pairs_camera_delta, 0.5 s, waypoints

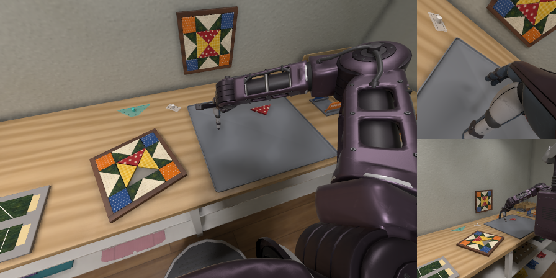R 33 -82 621, 0 63 78, -7 -78 62, 81, tips 12 -8 104, 20 87 105, 5 87 105, -8 34 55, -18 32 50. Base. Head -17 52. Camera 515, 0 -62 -78

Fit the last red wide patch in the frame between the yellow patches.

position x=+177 y=-73 z=+64 rotation rx=+0.5 ry=+22.0 rz=+27.0 thumb thumb_x=+0 thumb_y=+0 thumb_z=+0 index index_x=+0 index_y=+0 index_z=+0 middle middle_x=+0 middle_y=+0 middle_z=+0 little little_x=+0 little_y=+0 little_z=+0 | base forward=+0 left=+0 turn_left=+0.0
